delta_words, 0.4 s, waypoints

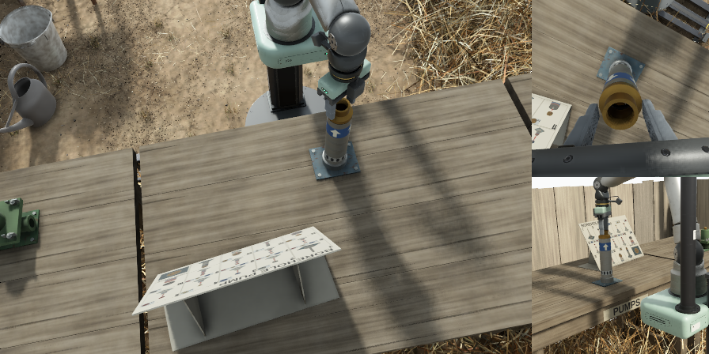R 106 860 608, 0 100 0, 76 0 65, 54. Base. Camera 1124, -7 89 45, 100 8 0

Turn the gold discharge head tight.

R right 0 ccw 48 B500500500
